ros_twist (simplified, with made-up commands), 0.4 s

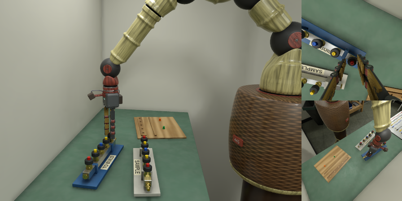R 649 -264 930, 0 1 -100, 11 -99 -1, 37. Base. Camera 771 769 1333, -27 -93 -24, -96 27 3

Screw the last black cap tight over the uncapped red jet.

twist: {linear: {x: 0.001, y: 0.000, z: 0.076}, angular: {x: 0.00, y: 0.00, z: -0.02}}
gripper: {position: 0.070}
cmd_vel: {linear: {x: 0.000, y: 0.000}, angular: {z: 0.000}}
